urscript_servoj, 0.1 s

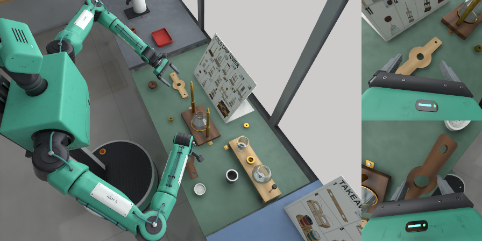R joints 62 40 -87 104 66 -80 -76, 529 -172 59, 1 0 -100, -64 -77 -1, 78. L joints 68 74 -110 106 58 -6 -168, 547 359 59, 57 -46 -68, -63 -78 0, 104. Torso joints 641. Base. Camera 514 -610 1215, 2 50 -87, 98 -18 -8
servoj([1.0877, 0.7068, -1.5114, 1.8102, 1.1450, -1.4030, -1.3248]) # right
rq_move(75) # right
servoj([1.1891, 1.2880, -1.9121, 1.8527, 1.0116, -0.1090, -2.9291]) # left
rq_move(15) # left
set_torso([0.641])
set_base([0.000, 0.000, 0.0000])

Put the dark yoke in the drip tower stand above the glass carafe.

servoj([1.1153, 0.6959, -1.4950, 1.8205, 1.1712, -1.4382, -1.3153]) # right
rq_move(98) # right
